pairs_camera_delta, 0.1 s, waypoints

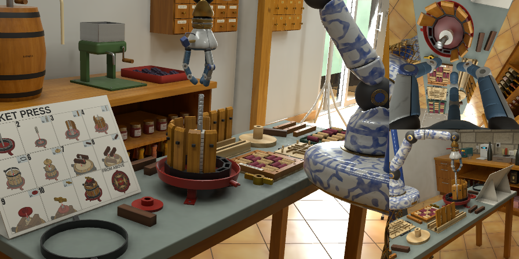R 16 -146 1563, -4 97 23, -47 -22 85, 27, tips 0 -36 146, 12 7 147, -12 7 146. Base. Camera 572, 4 -97 -25

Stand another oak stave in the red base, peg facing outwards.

position x=-11 y=-5 z=+114 rotation rx=+0.5 ry=-3.9 rz=-0.9 grip=-1 thumb thumb_x=+0 thumb_y=+1 thumb_z=+0 index index_x=+0 index_y=+0 index_z=+0 middle middle_x=+1 middle_y=+0 middle_z=+0
